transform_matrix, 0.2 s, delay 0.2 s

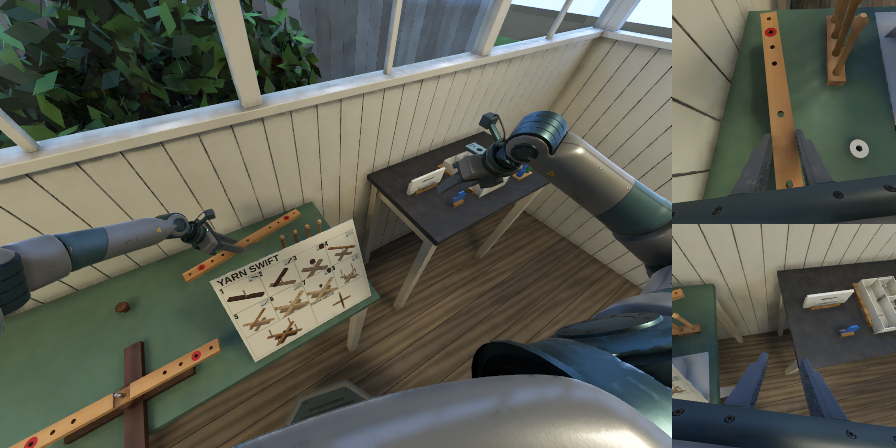R 534 -478 360, 49 -5 -87, -9 -100 0, 50. L 728 199 68, 23 -44 -87, -90 -44 -2, 36. Base. Head -16 50. Camera 131 -22 806, 62 -18 -76, -27 -96 0
right matrix: 0.865 -0.088 0.494 0.534 -0.075 -0.996 -0.047 -0.478 0.496 0.003 -0.868 0.360; gripper: 0.050
left matrix: 0.375 -0.898 0.231 0.728 -0.786 -0.440 -0.435 0.199 0.492 -0.018 -0.870 0.068; gripper: 0.036
base: 0.000 0.000 0.000
head: -0.277 0.864

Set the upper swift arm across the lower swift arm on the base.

right matrix: 0.865 -0.089 0.493 0.533 -0.075 -0.996 -0.047 -0.478 0.496 0.004 -0.869 0.360
left matrix: 0.478 -0.834 0.277 0.695 -0.721 -0.552 -0.418 0.212 0.502 0.000 -0.865 0.087; gripper: 0.000
